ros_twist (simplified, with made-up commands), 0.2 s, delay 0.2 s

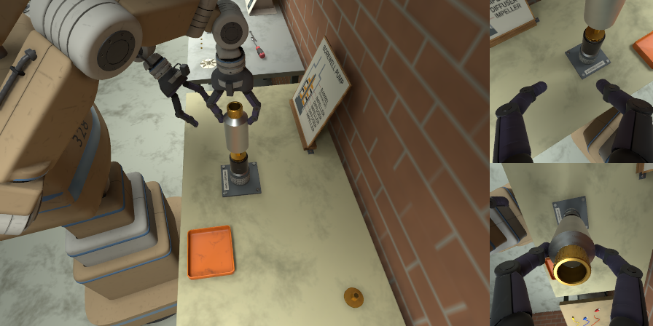R 456 -95 956, 0 0 -100, 90 -43 0, 54, tips 0 -35 146, 0 36 146. L 389 44 879, 48 -43 -76, -66 -75 1, 69, tips 0 43 146, 0 -43 147. Base. Camera 330 -599 1443, 17 59 -79, 95 -31 -3

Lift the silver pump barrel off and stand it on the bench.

right_twist: {linear: {x: 0.017, y: -0.137, z: -0.003}, angular: {x: -0.01, y: 0.01, z: -0.13}}
right_gripper: {position: 0.039}
right_thumb: {thumb_x: 0.000, thumb_y: 0.000, thumb_z: 0.000}
right_index: {index_x: 0.000, index_y: 0.000, index_z: 0.000}
left_twist: {linear: {x: 0.000, y: 0.000, z: 0.000}, angular: {x: 0.00, y: 0.00, z: 0.00}}
left_gripper: {position: 0.070}
left_thumb: {thumb_x: 0.000, thumb_y: 0.000, thumb_z: 0.000}
left_index: {index_x: 0.000, index_y: 0.000, index_z: 0.000}
cmd_vel: {linear: {x: 0.000, y: 0.000}, angular: {z: 0.00}}
